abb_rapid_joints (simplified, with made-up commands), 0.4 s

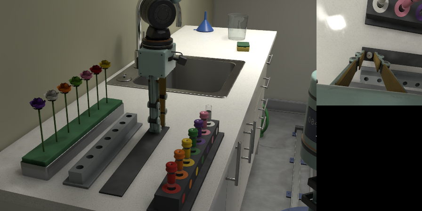R joints 2 39 109 0 32 38, 760 -26 33, 0 0 -100, 64 77 0, 39. Torso joints 148. Base. Camera 1194 1057 562, -35 -86 -38, -93 37 0
MoveAbsJ [2.0,38.7,109.0,0.0,32.3,37.8], v10, fine, tool0;
g_MoveTo 39.5;
Set_torso [148.3];
Set_base [0.0,0.0,0.0];

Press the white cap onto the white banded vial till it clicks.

g_MoveTo 6.3;
